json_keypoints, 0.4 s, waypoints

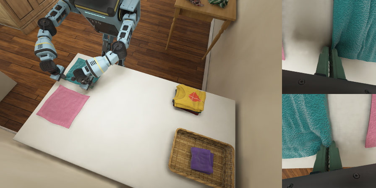R 614 -108 16, -20 1 -98, 98 2 -20, 4. L 606 127 17, -19 -2 -98, -98 -1 19, 4. Base. Camera 1007 645 969, -45 -12 -88, -34 94 5
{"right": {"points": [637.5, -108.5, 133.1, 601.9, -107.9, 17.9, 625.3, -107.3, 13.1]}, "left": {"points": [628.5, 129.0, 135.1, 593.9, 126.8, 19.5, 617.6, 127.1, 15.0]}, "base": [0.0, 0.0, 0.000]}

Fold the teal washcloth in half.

{"right": {"points": [636.1, -108.1, 132.8, 603.1, -108.6, 16.9, 622.7, -108.2, 13.1]}, "left": {"points": [627.7, 128.5, 134.8, 594.3, 126.8, 18.9, 618.0, 127.1, 14.6]}, "base": [0.1, 0.1, 0.000]}
